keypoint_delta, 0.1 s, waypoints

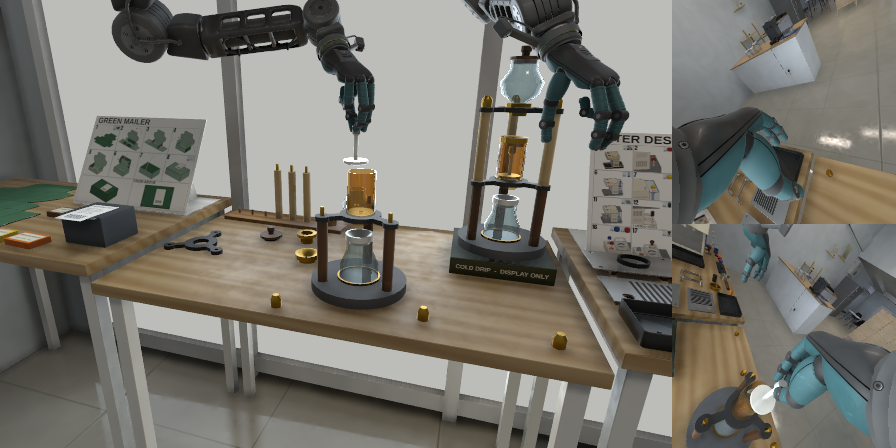R 40 69 802, 3 100 -6, 45 -7 -89, 7, tips 15 33 124, 24 54 125, 6 57 126, -10 42 56. L 362 72 646, -1 100 0, -45 0 89, 69, tips 15 -5 125, 24 -89 126, 6 -89 125, -10 -40 66. Base. Camera 1146, 0 32 95, 100 -1 0

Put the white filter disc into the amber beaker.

R508504494505500494499500506t501513496i499493497m499492496r500499501 L499500501497501503504501496t500500500i500500500m500499500r500501499 B500500500
